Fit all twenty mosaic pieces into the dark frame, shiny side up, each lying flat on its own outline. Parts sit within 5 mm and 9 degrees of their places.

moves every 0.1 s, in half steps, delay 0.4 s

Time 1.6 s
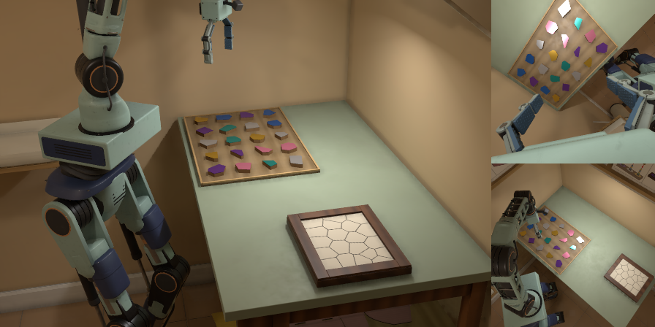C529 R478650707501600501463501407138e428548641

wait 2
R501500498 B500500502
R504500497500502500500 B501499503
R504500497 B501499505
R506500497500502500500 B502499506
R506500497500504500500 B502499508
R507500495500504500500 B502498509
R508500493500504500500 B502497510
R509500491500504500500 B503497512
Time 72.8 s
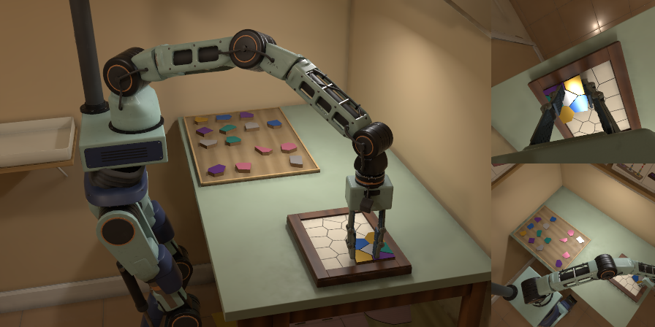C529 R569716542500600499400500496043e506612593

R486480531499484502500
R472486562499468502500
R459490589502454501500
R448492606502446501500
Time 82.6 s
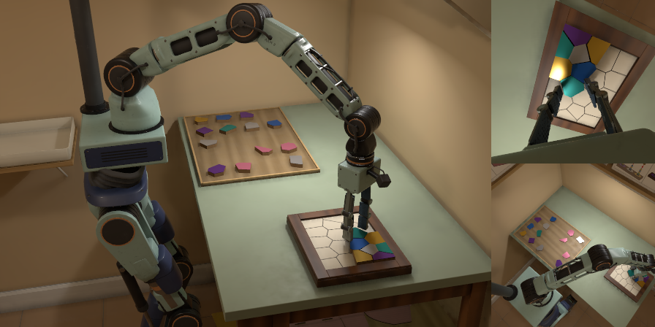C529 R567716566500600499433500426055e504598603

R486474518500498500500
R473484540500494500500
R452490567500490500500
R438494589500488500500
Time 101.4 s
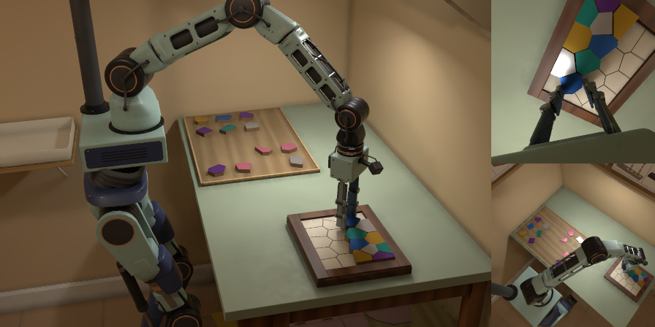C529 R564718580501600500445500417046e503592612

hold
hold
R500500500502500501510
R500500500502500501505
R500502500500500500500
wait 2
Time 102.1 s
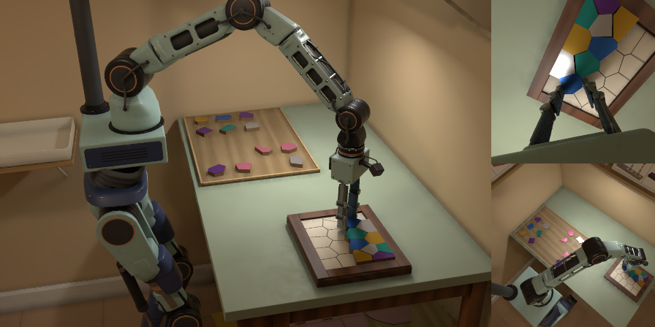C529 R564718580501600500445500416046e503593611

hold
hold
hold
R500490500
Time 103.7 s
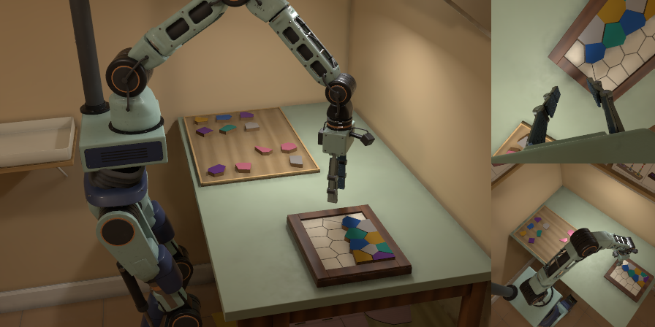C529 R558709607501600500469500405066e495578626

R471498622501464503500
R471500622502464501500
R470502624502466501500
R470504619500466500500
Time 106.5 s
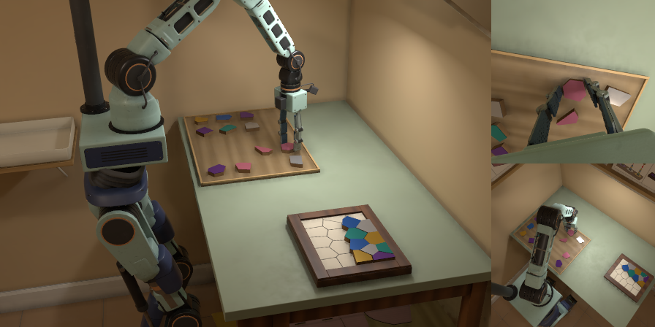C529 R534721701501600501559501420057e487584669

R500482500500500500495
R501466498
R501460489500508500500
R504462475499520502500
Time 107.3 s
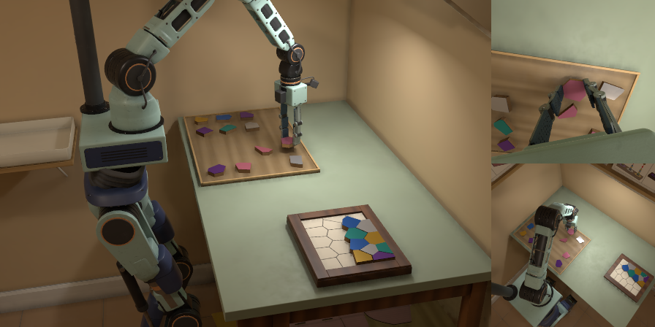C529 R534714698501600501554501416049e484579666

R514492408499572502500
R513494405498574499500
R514496408498572499500
R514498408500574500500
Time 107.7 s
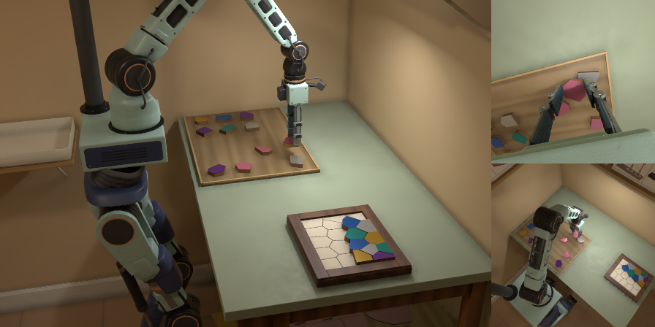C529 R537709681501600501508501400049e482573660

R514500408500574500500
R514500408500572500500
R513500405499572502500
R515500406497572501500
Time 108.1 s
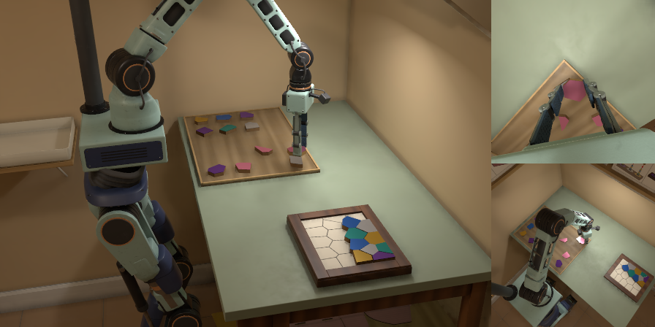C529 R540708660501600501454501411049e483571655

R514500408498572499500
R513500410498572499500
R514500408501572498500
R515500406500574500500
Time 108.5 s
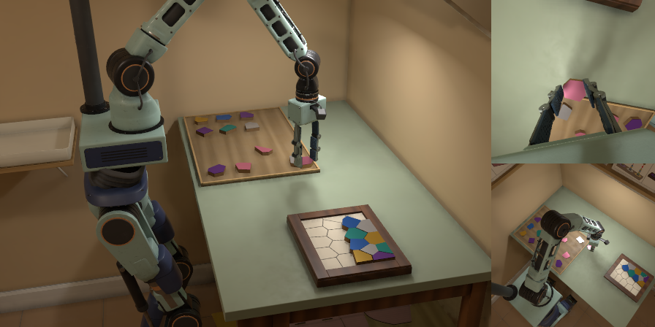C529 R543708640500600500414501449049e486572650

R514500408498572499500
R515500411498572499500
R514500408499572497500
R514500408501572498500
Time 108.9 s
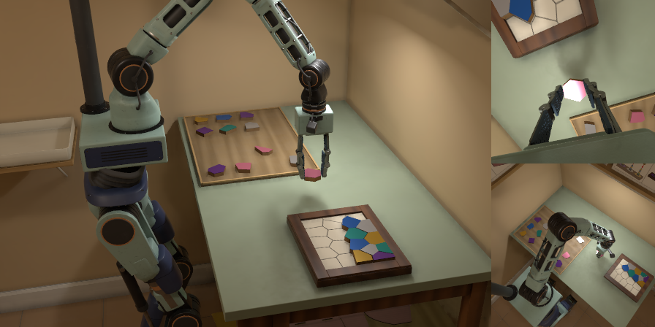C529 R546708619501600501400501503049e490575645

R515500406501574498500
R514502408498574499500
R513506410498572499500
R512508412498570499500
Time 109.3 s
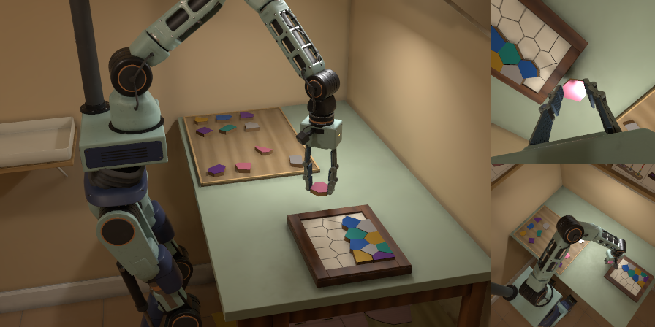C529 R550708600501600500416501554049e496580639

R512510421501562498500
R510512438501548498500
R506514458498532499500
R504514475498520499500
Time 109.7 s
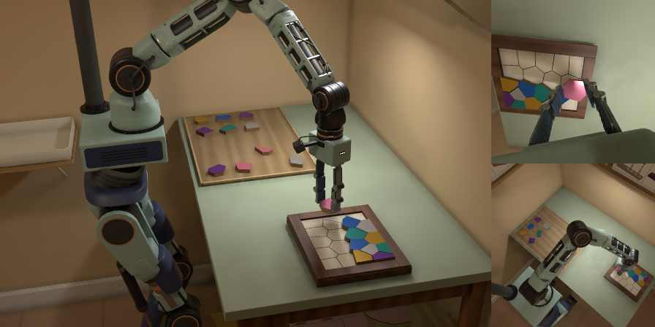C529 R552709580501600499458501591049e503589632

R503510490
R500504496
R500500500500500500500
R500500500
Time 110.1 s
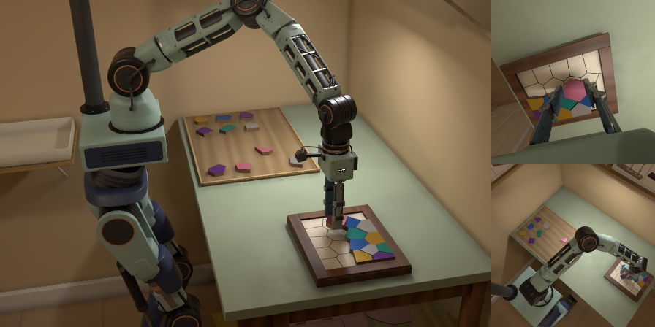C529 R554712570501600500483501599049e506595627

R500502500
R496508503502502501500
R495516504501502503500
R498522504
R502524501
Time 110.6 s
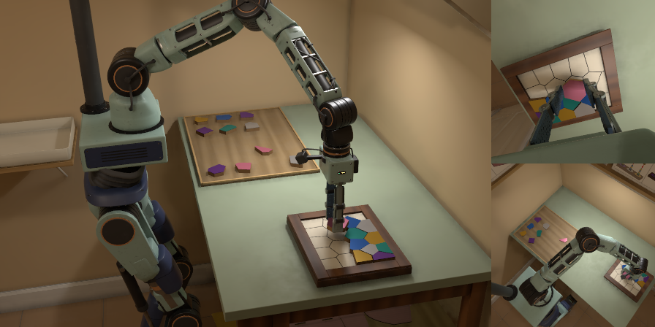C529 R554712569501600500485501599049e506595627

R503520499
R504512497
R505504498
R504502500
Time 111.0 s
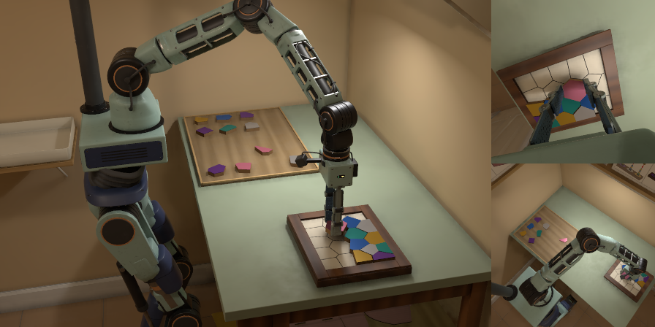C529 R554716570500600500486500599049e508598626

hold
hold
R500500500500500500510
R500500500500500500505
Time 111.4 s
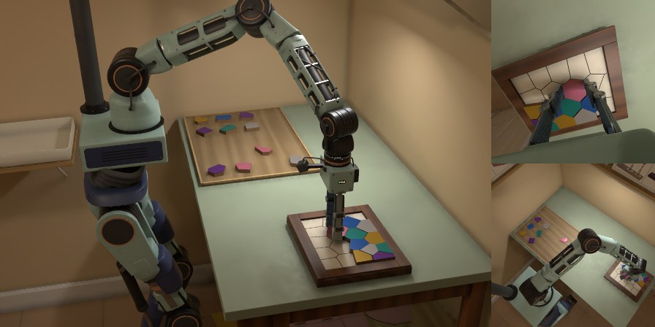C529 R555718569500600500485500599049e508600626

hold
hold
R500496500
R500482500
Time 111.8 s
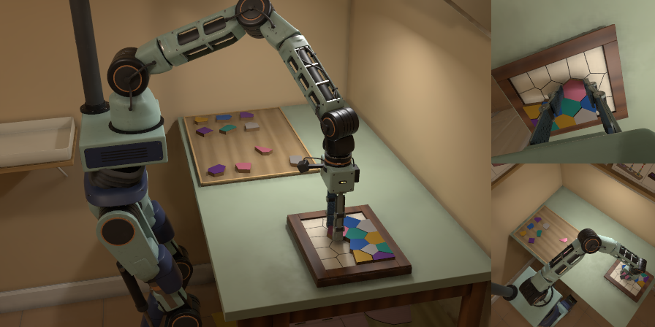C529 R555718569500600500486500599054e508600626

R499466502500498500511
R494460508500492500500
R485462519500480500500e484466519
R475468539502460501500e477456527
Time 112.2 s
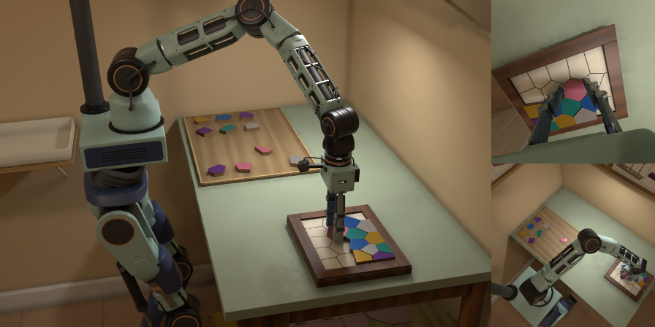C529 R555717569500600500485500599054e508599626

R465474554502442501500
R458482564500430500500
R453488568500426500500
R453492570502426501500
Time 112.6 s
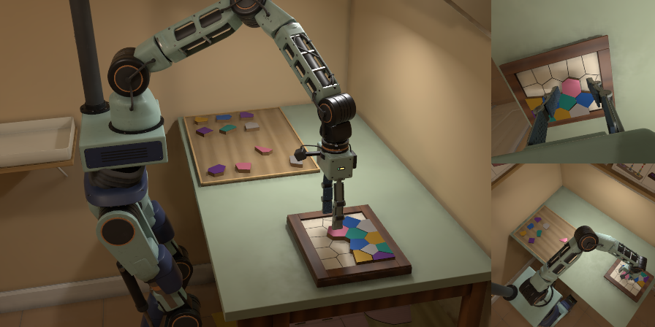C529 R552709574500600500470500595065e504591630

R453496568501426503500
R453498568499426502500
R453500568502426501500
R453500568502426501500
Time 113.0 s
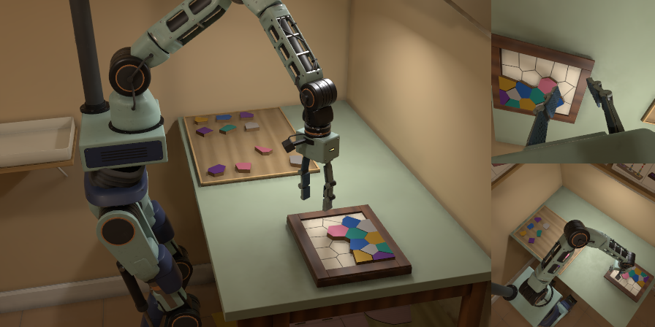C529 R542706588501600500424501566065e495577634

R454500566501426503500
R453500568501426503500
R453500570502426501500
R453498568500426500500
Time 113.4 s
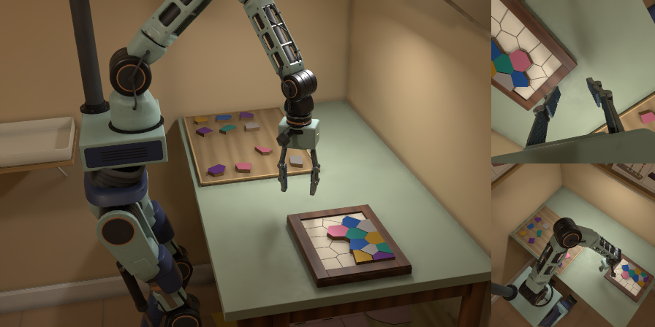C529 R532706603501600500401501515065e486568636

R453498568500426500500
R454500571502424501500
R456500567502426501500
R453500568502426501500
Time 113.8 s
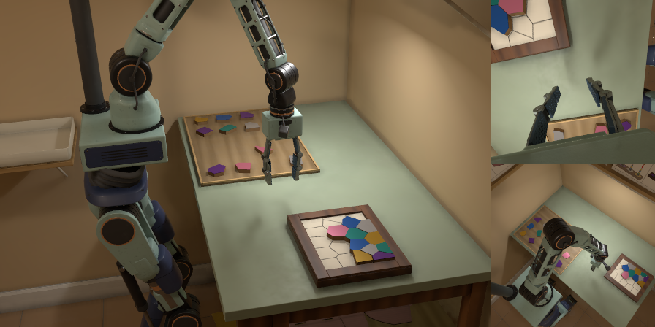C529 R521705618501600500409501459065e478562638

R453500570502426501500
R453502568500426500500
R453502568500426500500
R453502570502426501500
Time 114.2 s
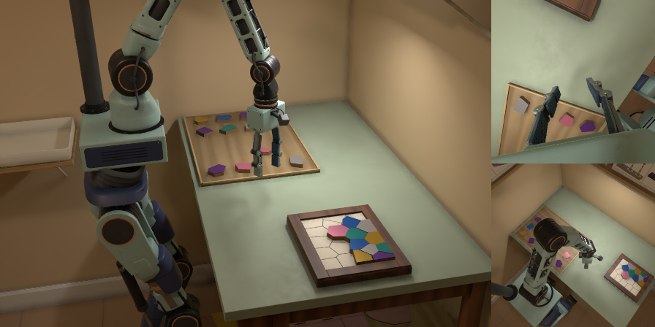C529 R511705633501600501446501416065e471557639

R453506568502426501500
R454510566500426500500
R457510566500430500500
R461514558502438501500
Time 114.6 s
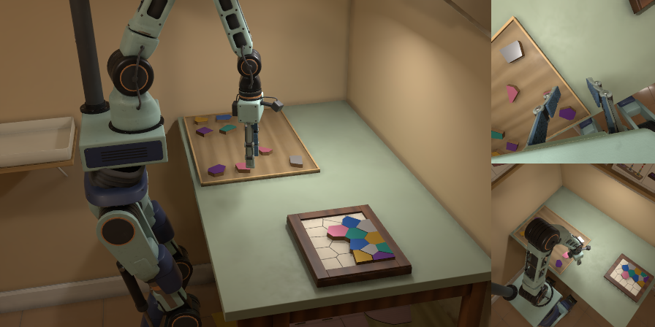C529 R501706648501600501499501400065e466555642

R470518545502450501500
R479520532502466501500
R487518520502480501500
R494510508
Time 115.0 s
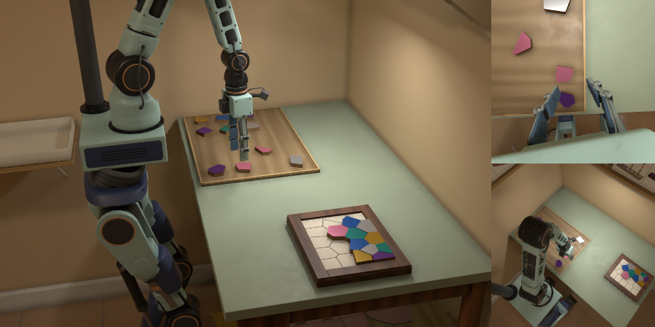C529 R491708662501600501550500413065e464556648

hold
hold
R500500500500500500500
hold
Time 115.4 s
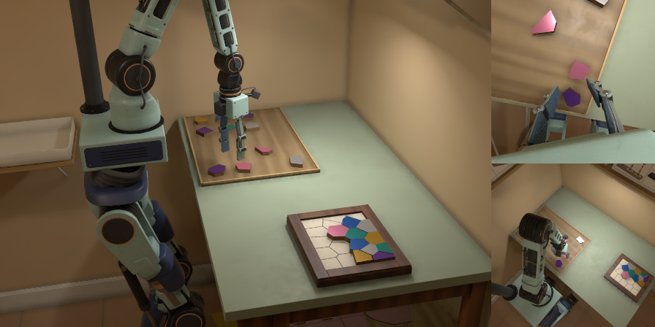C529 R488712667500600501565501424065e467558652

B496499500
B484497500
B472495500
B468494500
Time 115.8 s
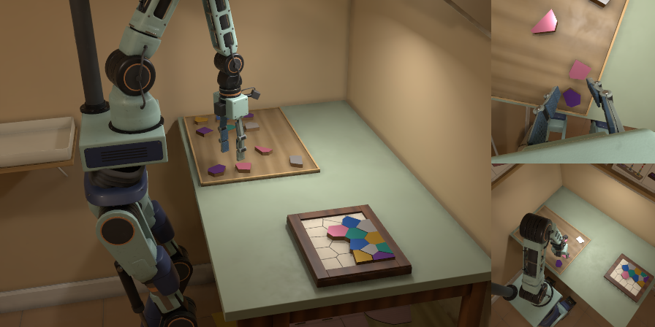C529 R488712667500600501565501424065e467558652

B475495500
hold
hold
hold
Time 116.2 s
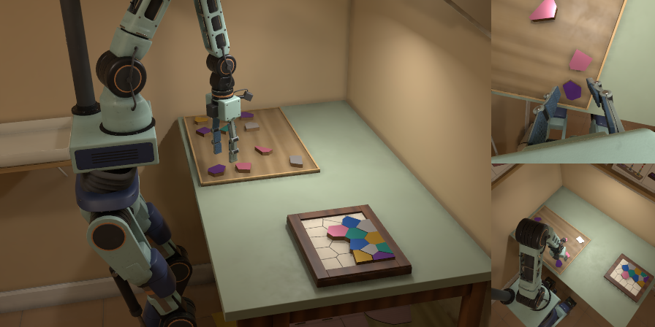C529 R479712663500600501565501424065e458558648

hold
hold
hold
R499518497500500500497
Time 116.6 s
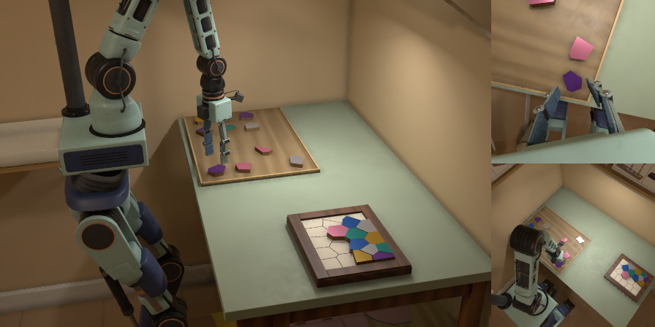C529 R477712662500600501565501424065e455558647

R497534496498500499500
R499536497498500499496
R500530500500500500494
R500524500
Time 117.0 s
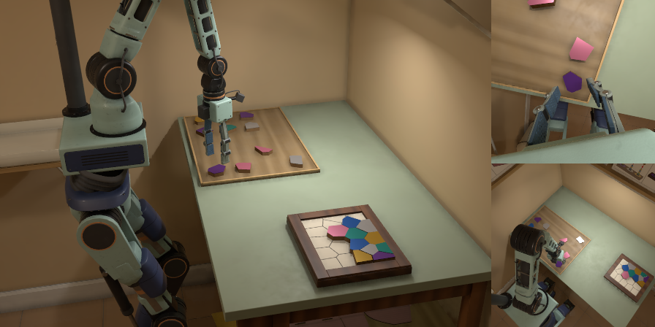C529 R476713662500600501565501424064e456559647

R500518500
R500510500
R500504500
hold
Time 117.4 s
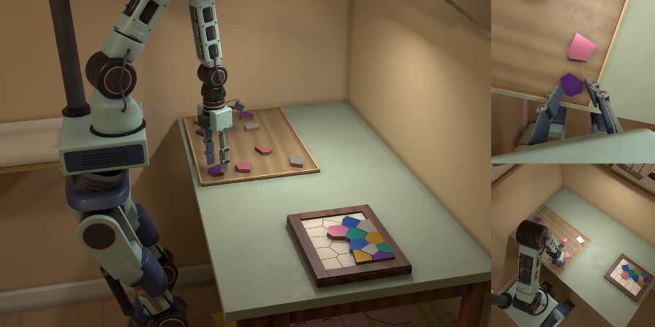C529 R476720662500600501565501424056e462564652

R500500500500500500488
hold
hold
hold
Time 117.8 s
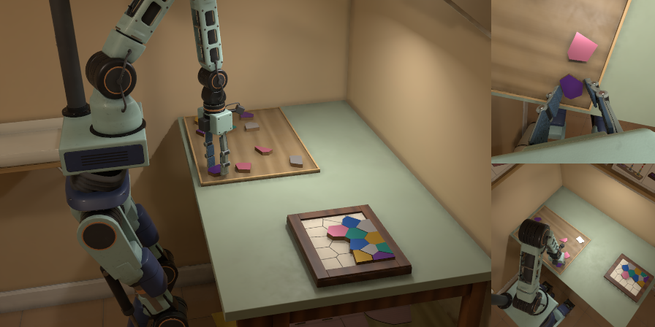C529 R476722662500600501565501424056e463565652

R500498500
R499484502500500500495
R501468498500502500500
R506458488500508500500
R518460473500518500500
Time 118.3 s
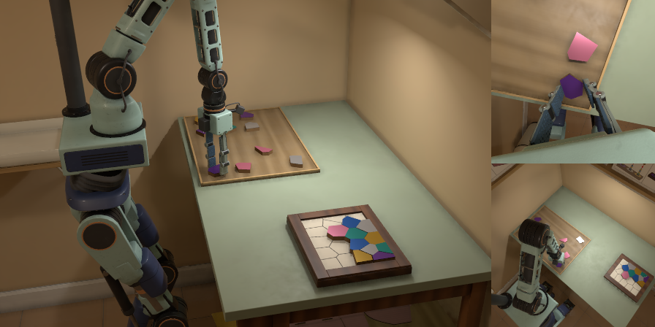C529 R476721662500600501565501424048e463565652

R540466449500534500500
R558472427500548500500
R567480411499558502500
R570486403499562502500
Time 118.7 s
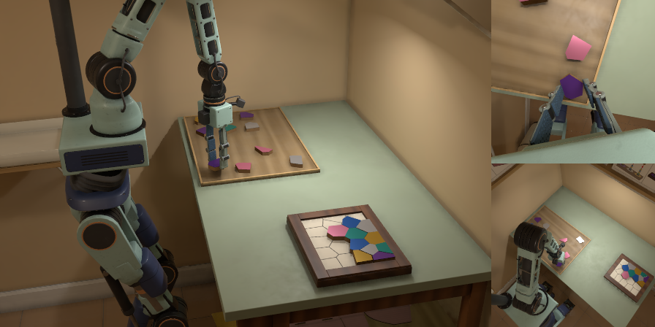C529 R478713659501600501559500419047e457559646

R573492403498564499500
R574496401498564499500
R573498403498564499500
R573500403498564499500
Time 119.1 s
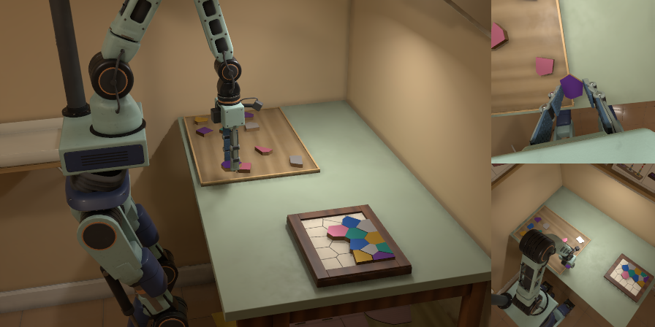C529 R492709641500600501522501402047e459557634

R573500403498564499500
R573500403498562499500
R572500404498562499500
R573500403498562499500
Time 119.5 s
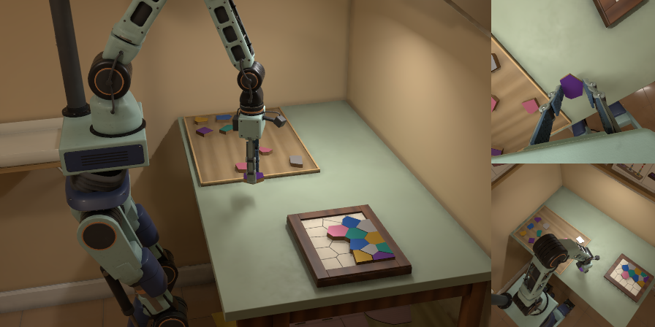C529 R508708619500600501473501404047e466561626

R574500401498562499500
R572502404498562499500
R572502404498564499500
R573504403498564499500
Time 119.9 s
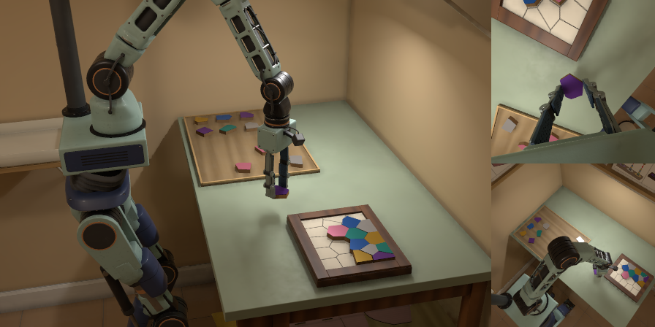C529 R524708598500600501432500427047e475569620

R574506401499562497500
R571508406497560496500
R562510419497552496500
R549514435498542499500
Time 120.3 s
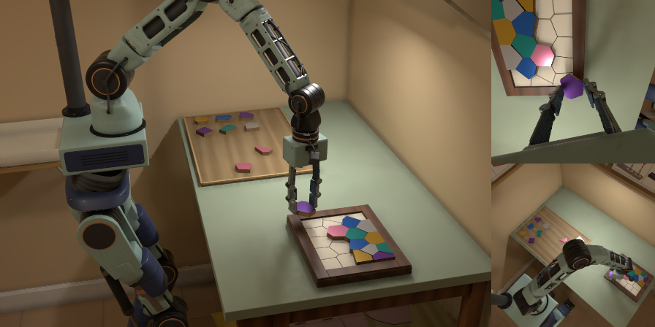C529 R540708577499600501406499467047e486581614

R533516454498528499500
R520516474499518497500
R510508489
R504502497
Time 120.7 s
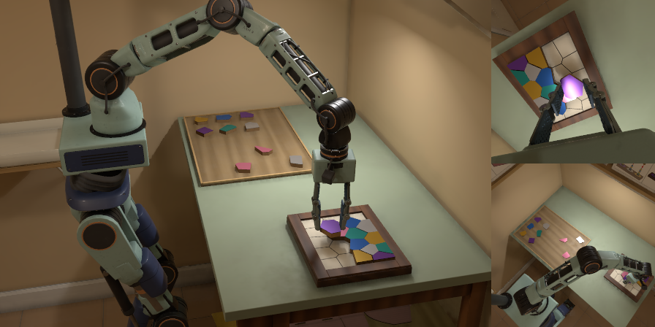C529 R553710559499600501400499506047e494597606

hold
hold
R499506502
R498512504497500501500
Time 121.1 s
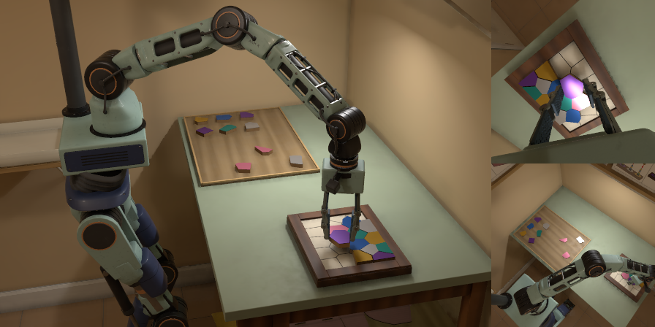C529 R556712555500600500401500514047e495601603

R498518504
R501518503
R501512503
R503506504
R503502504
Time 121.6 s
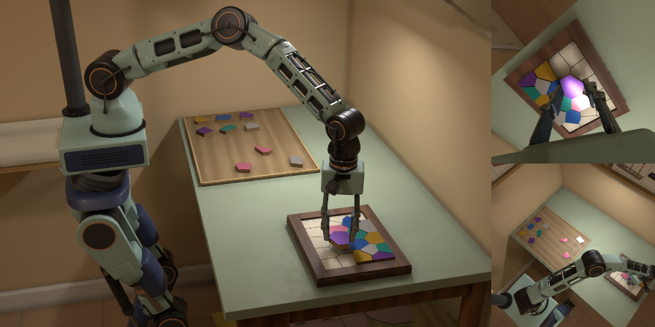C529 R556714556500600499401500514047e496602604

R504500502
R502500501
hold
hold
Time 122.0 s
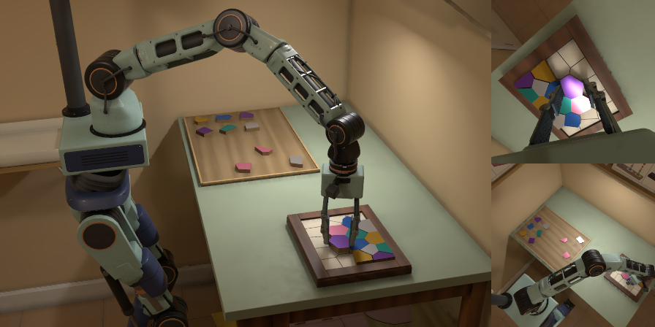C529 R556717557500600499401500514047e496603604

R500500500500500500510
R500500500500500500505
hold
hold
R500490500
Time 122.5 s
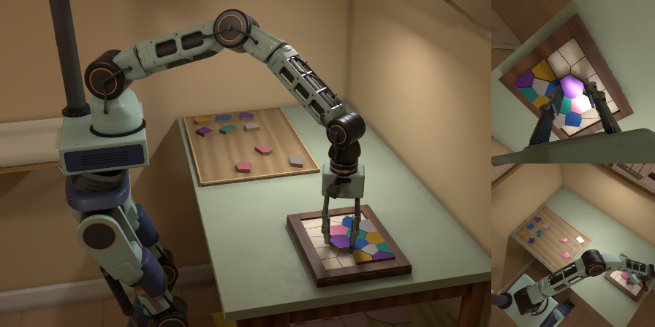C529 R556717557500600499401500514047e496603604

R500474500
R495468509500498500519
R491474522500496500500
R480484548500492500500
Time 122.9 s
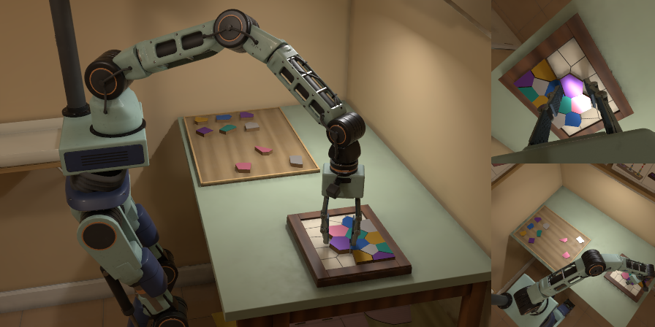C529 R556716557500600499401500514053e496603604

R468488580502488501500
R458492602502484501500
R453496613500482500500
R450498618499480502500
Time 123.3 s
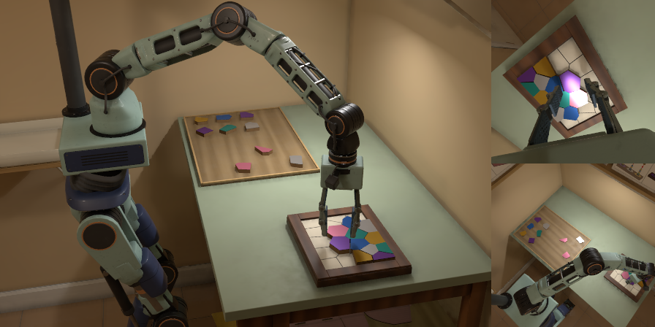C529 R555711560500600499401501512065e494596608

R451498621501480503500
R451498621501480503500
R450498618502482501500
R451500617502482501500
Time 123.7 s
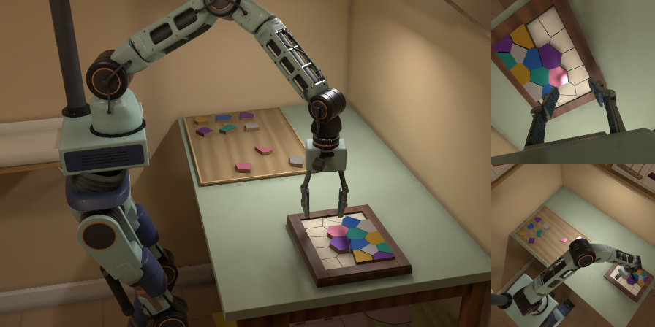C529 R546709582501600500400501500072e487583622

R454500616501480503500
R454500616499480502500
R453500617500482500500
R451500621502482501500
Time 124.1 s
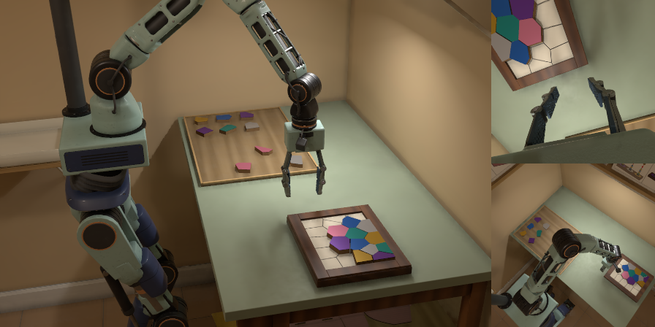C529 R535709609501600500401501485072e479574635

R451500621502480501500
R453500617502480501500
R451498617502482501500
R453498617500482500500
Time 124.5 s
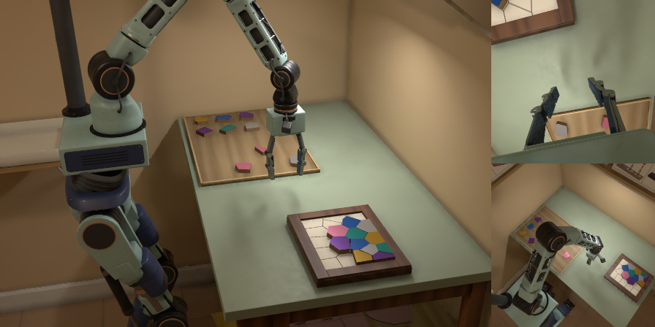C529 R524709635501600500404501471072e470569647

R452500619500480500500
R453502617502480501500
R452502619502480501500
R452500619502482501500
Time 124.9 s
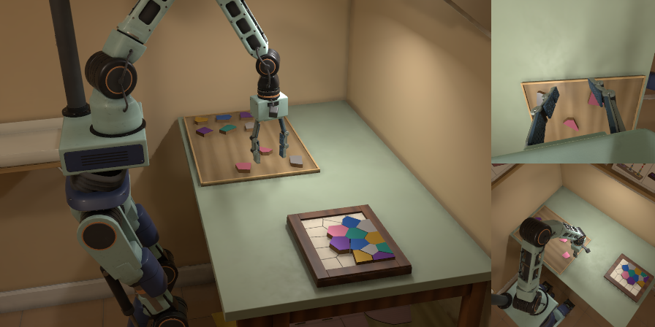C529 R513709660501600500410501457072e461567659

R452500619500482500500
R453502617500480500500
R453506617502480501500
R452508619502480501500
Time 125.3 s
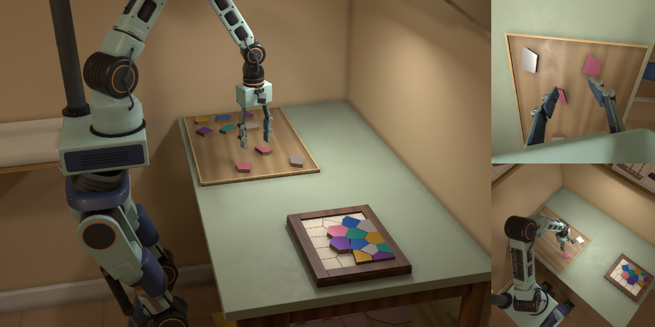C529 R503709687501600500417501444072e453568670

R453510617503482499500
R456514610503482499500e465536550
R462516591500484500500e473536544
R472518567500490500500
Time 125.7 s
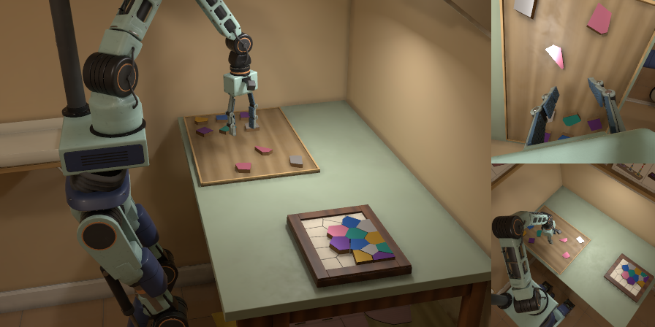C529 R492710712500600500426500433072e445573681

R484520544503494499500
R491516522
hold
hold
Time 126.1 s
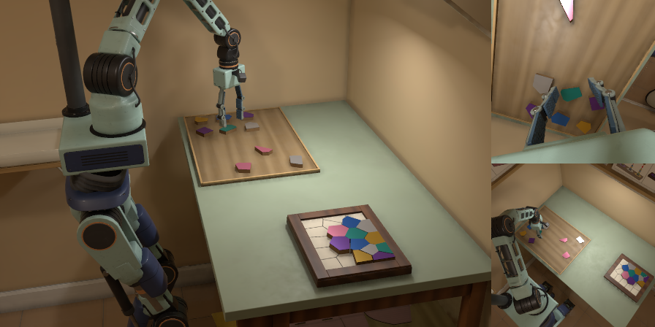C529 R483713734501600500435500424072e439581691

hold
hold
R503516499500498500496
R503530499499498502491
